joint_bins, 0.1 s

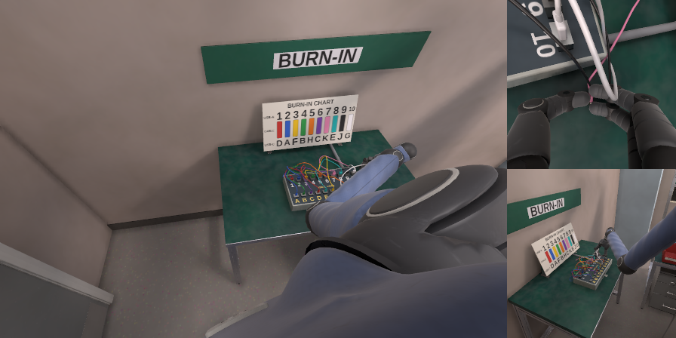R joints 23 18 86 75 10 -96 -50, 404 -944 10, 38 7 -92, 67 -71 22, 0, tips 0 -14 160, 15 5 160, -15 7 159. Torso joints 944. Base. Head -35 50. Camera 117 -54 955, 52 -36 -77, -57 -82 0

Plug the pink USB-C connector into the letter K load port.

128 129 129 128 128 128 128 0 128 128 128 128 128 128 128 128 128 128 128 128 128 128 128
